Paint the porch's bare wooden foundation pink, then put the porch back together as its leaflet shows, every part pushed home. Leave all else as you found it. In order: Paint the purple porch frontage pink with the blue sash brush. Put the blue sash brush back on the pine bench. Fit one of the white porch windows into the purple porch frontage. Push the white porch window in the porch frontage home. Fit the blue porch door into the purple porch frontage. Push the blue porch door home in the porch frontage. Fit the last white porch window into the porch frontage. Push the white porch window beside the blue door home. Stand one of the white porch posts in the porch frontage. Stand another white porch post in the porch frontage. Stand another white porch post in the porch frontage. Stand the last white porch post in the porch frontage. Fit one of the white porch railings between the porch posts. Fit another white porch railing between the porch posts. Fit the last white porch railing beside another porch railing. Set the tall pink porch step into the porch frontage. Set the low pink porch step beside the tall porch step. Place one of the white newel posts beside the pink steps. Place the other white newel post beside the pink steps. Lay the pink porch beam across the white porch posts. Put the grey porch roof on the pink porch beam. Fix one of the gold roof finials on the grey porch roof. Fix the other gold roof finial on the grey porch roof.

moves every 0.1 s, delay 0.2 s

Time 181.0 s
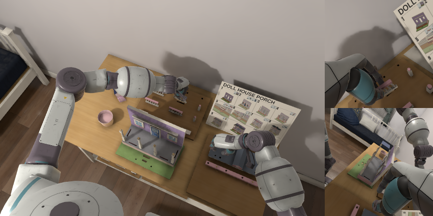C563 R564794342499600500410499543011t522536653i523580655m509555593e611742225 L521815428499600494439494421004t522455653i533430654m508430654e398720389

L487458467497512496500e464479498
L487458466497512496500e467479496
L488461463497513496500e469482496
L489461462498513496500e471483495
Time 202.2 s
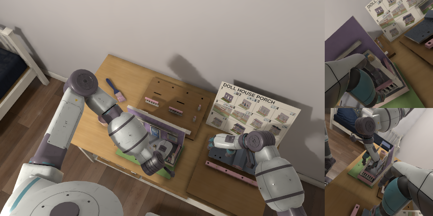C563 R564794342499600500410499543079t521502655i529615657m506588647e611742225 L499834347492600502461499408019t522462653i534422655m509422655e414725387

Rm501512499
Rm501508500
Ri501500500m500504500
hold
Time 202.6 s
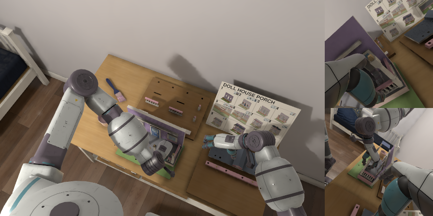C563 R564794342499600500410499543119t522486652i533630654m509628654e611742225 L499834347492600502461499408019t522462653i534422655m509422655e414725387

hold
hold
hold
hold
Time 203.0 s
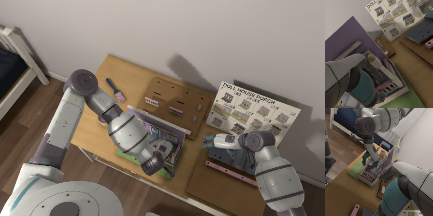C563 R564794342499600500410499543119t522486652i534630654m509630654e611742225 L499834347492600502461499408019t522462653i534422655m509422655e414725387

hold
hold
hold
hold
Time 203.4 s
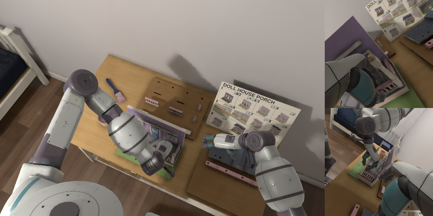C563 R564794342499600500410499543119t522486652i534630654m509630654e611742225 L499834347492600502461499408019t522462653i534422655m509422655e414725387

R501495500500501503500t500506501i500497501m500499500 L500493500
R501489500500503506500t500510502i500493501m500495500 L500484500
R502482501500506511500t500511501i500490501m500492500 L500478500500501500500e497481501
R503479501500508514500t500511500i500490500m500490500 L500474499500503501500e497476501
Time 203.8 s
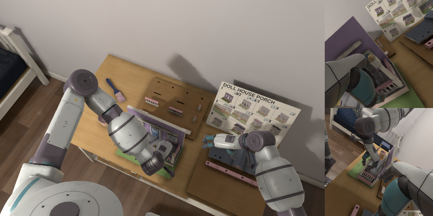C563 R564792342495600500411496545115t522492653i534626655m509628654e611741224 L499830347492600502461499408019t521462653i534422655m509422655e413723387

R505479502499508516500t500511500i500491500m500490500 L501464501499507502500e491468501
R505482503499509517500t499510500i500490500m500490500 L501455504499510502500e483459500
R504486506498510517500t499510500i500490500m500489500 L498449508498513502500e474452498
R503489507497510517500t500511500i500490500m500489500 L495447511498515502500e465450497
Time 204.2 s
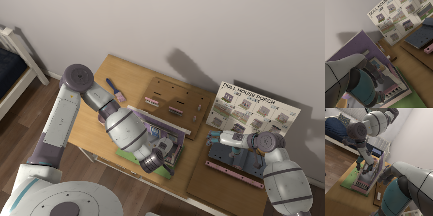C563 R565783343473596501420477555088t522506653i534612655m509615654e611739220 L499816347490599503452498412019t521462653i534422655m509422655e410710388

R501495508497509517500t500511500i500490500m500489500 L490448515497516502500e453454495
R501499510497509517500t500510500i500489500m500490500 L485450520497517501500e443459491
R500503513496510516500t500509500i500489500m500490500 L478455525497518500500
R497508515495510516500t500508500i500489500m500489500 L472462529496518499500
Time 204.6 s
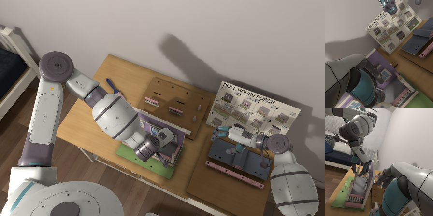C563 R565780346453588502434463565064t521518653i534600655m509603654e610740219 L496796352488599502435494424019t521462653i534422655m509422655e391690385

R494512518494510516500t500508500i500489500m500489500 L466470532496518498500e421485481
R491515521493510515500t500509500i500494500m500489500 L461477534497518497500e420492477
R488520524492509515500t500508500i500494500m500494500 L457485535497517496500e422502474
R483524527492509514500t500503500i500496500m500495500 L455491536497515495500e427509472
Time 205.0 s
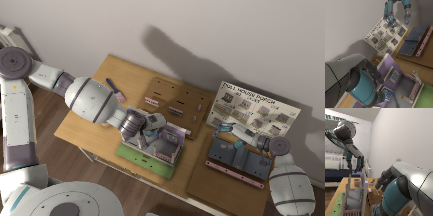C563 R563783353434575504454455577039t521528653i534586655m509589654e609747222 L484781364490599501417492444019t521462653i534422655m509422655e359682378

R478527532491510513500t500499500i500498500m501500500 L454496536498514495500e434514471
R473528536490510511500t501504499i500496499m500497499 L453500535498513495500e440517470
R469528538490509509500t500501500i500499500m500499500 L453504534499512495500e443529471
R466526538490508506500t500503500i500498500 L453507533499511495500e449540473
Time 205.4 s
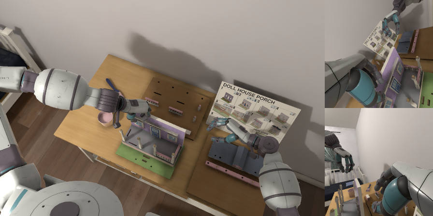C563 R554792365420560505475459588030t521532653i534582655m509584654e606760232 L465778379497600500406497465019t521462653i534422655m509422655e330687366

R464525537490507504500t500507498i499497499m500497499 L451511531499511495500e456539473
R463520538490507502500t500501500i500500499m500500501 L451510532499510494500e462531472
R463518538490507500500t500498500i500502500m500500501 L452511531500510494500e470527475
R461518537490507498500t500496501 L453515529500510494500e475527478
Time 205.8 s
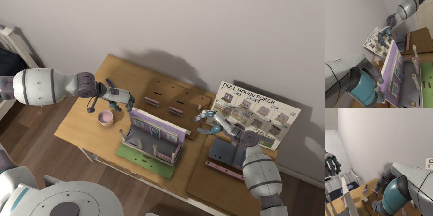C563 R538804384415553504489474596021t522538652i533578654m509581654e602769246 L443781395506600499402506483019t521462653i534422655m509422655e310703354

R460515538491506496500 L453516528501510494500e479524480
R460512538491506494500 L453516528501510493500e484520483
R459512537490506492500 L455519526501510493500e489518488
R459508538491507491500e492476553 L460519523501509493500e494515492
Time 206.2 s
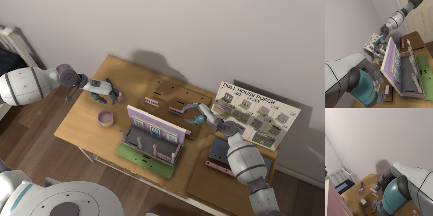C563 R523810398417555503495487599026t521535653i533581654m509582655e599767265 L426786405515599498401515496019t521462653i534422655m509422655e301713345

R460508535491506489500e489472555 L473518515501507495500e498511497
R462506533491506487500e486465556 L485514509502505496500e500507500
R465504532492506485500 L494508504501503498500
R467507530492507483500
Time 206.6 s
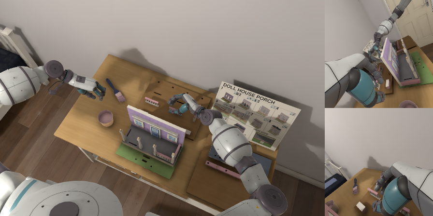C563 R505815413424565501503502600026t521535653i533581654m509582655e594756288 L412793414525597497403525508019t521462653i534422655m509422655e299718343

R469508527492507481500
R472506524493507481500
R476507520494506481500e469486542
R479509517495506480500e468486540
